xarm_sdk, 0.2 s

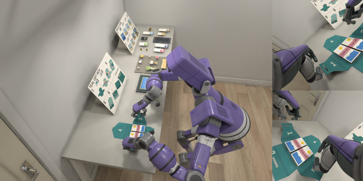R 477 22 78, 4 7 -100, 95 30 6, 10, tips 18 29 106, 18 65 108, 6 43 74, -10 40 66. L 515 255 70, 4 -3 -100, -92 39 -5, 10, tips 17 -29 106, 18 -65 108, 7 -43 74, -10 -40 66. Base. Camera 398 848 1163, 8 -70 -71, -100 -7 -4
right.set_servo_cartesian([477.5, 22.3, 77.6, 176.8, -3.0, 107.8])
right.set_gripper_position(89)
right.move_thumb(17.9, 28.9, 106.5)
right.move_index(17.5, 64.6, 107.8)
right.move_middle(5.8, 43.4, 74.3)
right.move_ring(-10.1, 40.4, 65.7)
left.set_servo_cartesian([515.4, 255.0, 69.6, -177.2, -0.4, -113.0])
left.set_gripper_position(85)
left.move_thumb(17.4, -29.2, 106.3)
left.move_index(17.9, -64.6, 107.8)
left.move_middle(6.5, -43.0, 73.8)
left.move_ring(-10.1, -40.2, 66.1)
base.move(0.0, 0.0, 0.0)

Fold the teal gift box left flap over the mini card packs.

right.set_servo_cartesian([477.9, 29.8, 70.6, 177.7, -5.3, 104.3])
right.set_gripper_position(92)
right.move_thumb(18.1, 29.1, 106.4)
right.move_index(18.1, 64.5, 108.0)
right.move_middle(5.5, 43.5, 74.1)
right.move_ring(-10.2, 39.7, 66.6)
left.set_servo_cartesian([514.8, 263.5, 57.6, -177.4, -0.8, -111.0])
left.set_gripper_position(86)
left.move_thumb(17.9, -28.5, 106.7)
left.move_index(17.7, -64.6, 107.2)
left.move_middle(6.5, -43.0, 73.9)
left.move_ring(-10.1, -40.2, 66.9)
base.move(0.1, -0.1, 0.0)
